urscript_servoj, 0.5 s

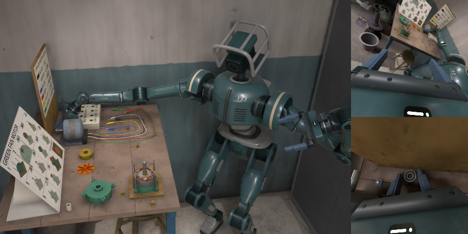R joints 60 58 -20 30 -121 51 -17, 568 -750 17, 66 -29 -69, -44 -90 -4, 41. L joints 14 75 37 107 -47 90 -2, 346 343 301, 39 -81 -43, -72 -56 40, 110. Torso joints 291. Base. Camera 1396 633 973, -69 -51 -51, -60 80 0
servoj([1.0401, 1.0048, -0.3555, 0.5299, -2.1071, 0.8959, -0.2909]) # right
rq_move(160) # right
servoj([0.2363, 1.3019, 0.6506, 1.8677, -0.8236, 1.5748, -0.0352]) # left
rq_move(0) # left
set_torso([0.291])
set_base([0.000, 0.000, 0.0000])

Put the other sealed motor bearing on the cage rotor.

servoj([1.0513, 0.9984, -0.3585, 0.5143, -2.1096, 0.8914, -0.2994]) # right
rq_move(204) # right
set_base([0.000, 0.000, 0.0005])
